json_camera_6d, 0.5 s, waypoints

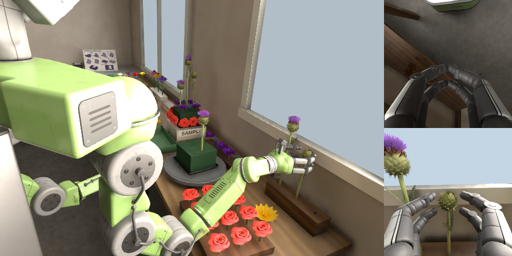R 400 101 881, 91 -13 40, 41 38 -83, 46, tips 19 -31 147, 18 31 147, -18 31 147, -18 -31 147. L -236 401 1129, 18 88 43, -88 -4 47, 0, tips 18 7 146, 18 -6 146, -18 -6 146, -18 7 146. Base. Camera 1530, 4 -92 -40
{"right": {"position": [0.400, 0.101, 0.881], "rotation": [0.044, -0.917, -0.396, 0.413, 0.377, -0.829], "gripper": 0.046, "thumb": [0.019, -0.031, 0.147], "index": [0.018, 0.031, 0.147], "middle": [-0.018, 0.031, 0.147], "ring": [-0.018, -0.031, 0.147]}, "left": {"position": [-0.236, 0.401, 1.129], "rotation": [-0.433, 0.464, -0.773, -0.882, -0.043, 0.469], "gripper": 0.000, "thumb": [0.018, 0.007, 0.146], "index": [0.018, -0.006, 0.146], "middle": [-0.018, -0.006, 0.146], "ring": [-0.018, 0.007, 0.146]}, "base": [0.000, 0.000, 0.000]}

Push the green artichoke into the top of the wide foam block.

{"right": {"position": [0.414, 0.099, 0.886], "rotation": [0.044, -0.917, -0.396, 0.414, 0.378, -0.828], "gripper": 0.034, "thumb": [0.019, -0.025, 0.147], "index": [0.018, 0.026, 0.146], "middle": [-0.018, 0.024, 0.147], "ring": [-0.018, -0.021, 0.147]}, "left": {"position": [-0.236, 0.401, 1.128], "rotation": [-0.433, 0.465, -0.772, -0.882, -0.043, 0.469], "gripper": 0.000, "thumb": [0.018, 0.005, 0.145], "index": [0.018, -0.003, 0.145], "middle": [-0.018, -0.003, 0.144], "ring": [-0.018, 0.003, 0.144]}, "base": [0.000, 0.000, 0.000]}
